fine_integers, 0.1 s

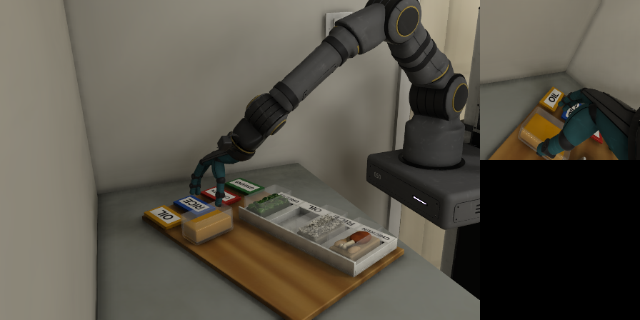R 623 8 102, 31 13 -94, 39 -92 0, 70, tips 13 -2 104, 18 81 105, 4 81 105. Base. Camera 781 806 467, -27 -90 -34, -95 30 -5
62285,842,10187,-29688,-5963,-5190,6996,1261,-183,10443,1815,8074,10527,376,8071,10533,0,0,0

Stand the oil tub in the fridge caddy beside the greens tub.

62274,772,10092,-29689,-5970,-5213,7015,1266,-181,10447,1809,8115,10521,381,8051,10533,5,2,0
